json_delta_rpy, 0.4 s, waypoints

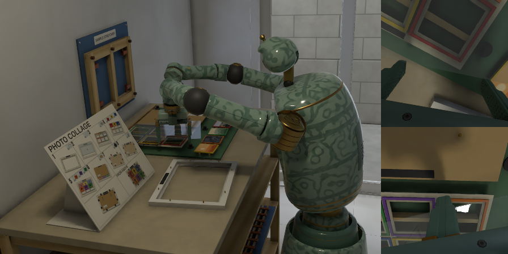R 658 -141 71, -1 3 -100, -96 -27 0, 0. L 592 80 67, 2 -2 -100, -96 -30 -2, 110. Base. Camera -76 1790 791, 31 -89 -35, -95 -31 -6

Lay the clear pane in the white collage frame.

{"right": {"position": {"x": -14.9, "y": 23.1, "z": 1.2}, "rotation": {"roll": 1.6, "pitch": 0.4, "yaw": 16.6}}, "left": {"position": {"x": -63.7, "y": -20.8, "z": 2.3}, "rotation": {"roll": -1.9, "pitch": 0.0, "yaw": 15.4}}, "base": {"forward": 0.2, "left": 0.3, "turn_left": 0.0}}
